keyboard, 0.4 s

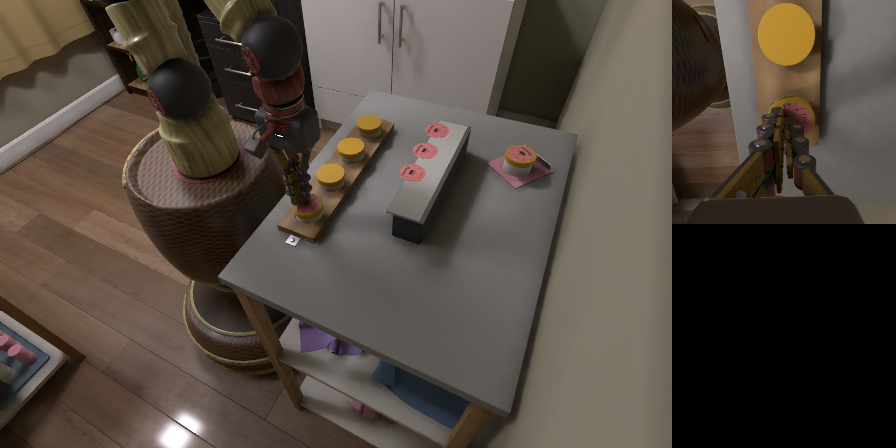R -104 530 533, 1 100 -1, 88 -1 -47, 0. Base. Camera 601, -6 76 65, 100 7 0

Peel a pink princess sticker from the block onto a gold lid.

> a1 f6 w1
